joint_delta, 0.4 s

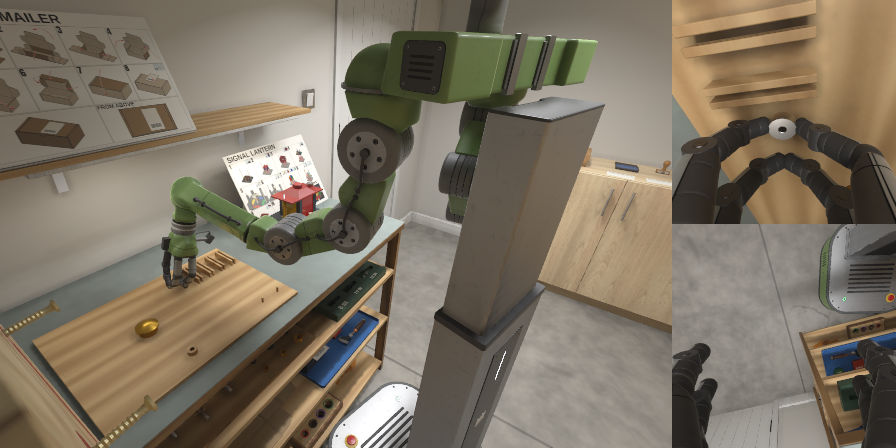R joints 73 -49 80 86 110 159 -53, 164 -463 90, 0 0 -100, 0 100 0, 126, tips 18 -74 147, 18 74 147, -18 74 147, -18 -74 147. L joints 25 12 38 56 121 123 113, 521 477 32, -2 29 -96, -100 -6 0, 19, tips 18 16 146, 18 -19 146, -18 -4 146, -18 6 146. Torso joints 745. Base. Camera -325 650 635, 66 -58 -48, -65 -76 3

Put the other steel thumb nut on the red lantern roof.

R500500500500500500500500i500500500m500500500 L477477548511455566470485t500487495i500519493m500518490r500482491 B500500500
